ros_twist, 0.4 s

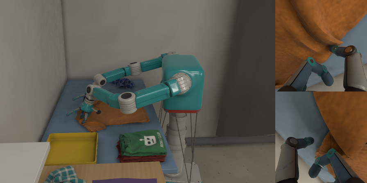R 668 60 20, 49 20 -85, -54 83 -11, 46, tips 0 -30 122, -17 0 79, 0 29 123, -98 0 106. L 628 261 18, 35 8 -94, -39 92 -7, 49, tips 0 31 123, -17 0 79, 0 -31 123, -98 0 106. Base. Camera 205 1585 786, 6 -92 -38, -100 -8 4

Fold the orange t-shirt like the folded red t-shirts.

right_twist: {linear: {x: -0.010, y: -0.003, z: 0.032}, angular: {x: 0.00, y: 0.00, z: 0.00}}
right_gripper: {position: 0.048}
right_thumb: {thumb_x: 0.000, thumb_y: 0.000, thumb_z: 0.000}
right_index: {index_x: 0.000, index_y: 0.000, index_z: 0.000}
right_middle: {middle_x: 0.000, middle_y: 0.000, middle_z: 0.000}
right_ring: {ring_x: 0.000, ring_y: 0.000, ring_z: 0.000}
left_twist: {linear: {x: -0.002, y: -0.001, z: 0.015}, angular: {x: 0.00, y: 0.00, z: 0.00}}
left_gripper: {position: 0.050}
left_thumb: {thumb_x: 0.000, thumb_y: 0.000, thumb_z: 0.000}
left_index: {index_x: 0.000, index_y: 0.000, index_z: 0.000}
left_middle: {middle_x: 0.000, middle_y: 0.000, middle_z: 0.000}
left_ring: {ring_x: 0.000, ring_y: 0.000, ring_z: 0.000}
cmd_vel: {linear: {x: 0.000, y: 0.000}, angular: {z: 0.000}}
